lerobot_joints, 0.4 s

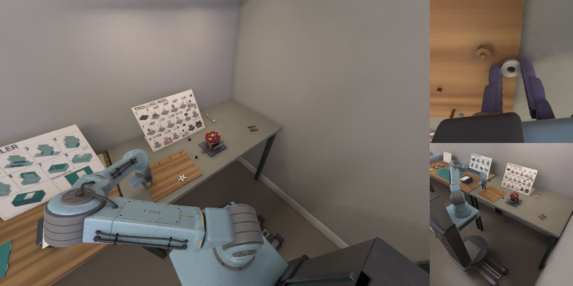R joints -58 68 -63 105 54 70 115, 541 166 822, 0 0 -100, -15 99 0, 21. Torso joints 521. Base. Camera 5 135 1512, 57 -44 -70, -61 -79 0
{"j1.pos": -58.4, "j2.pos": 68.1, "j3.pos": -63.0, "j4.pos": 105.1, "j5.pos": 53.8, "j6.pos": 70.0, "j7.pos": 115.0, "grip.pos": 30, "t1.pos": 520.9, "forward.pos": 0.0, "left.pos": 0.0, "turn_left.pos": 0.0}

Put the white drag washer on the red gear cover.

{"j1.pos": -58.2, "j2.pos": 62.0, "j3.pos": -65.7, "j4.pos": 105.8, "j5.pos": 46.3, "j6.pos": 72.4, "j7.pos": 113.8, "grip.pos": 19, "t1.pos": 521.0, "forward.pos": 0.0, "left.pos": -0.1, "turn_left.pos": 0.0}
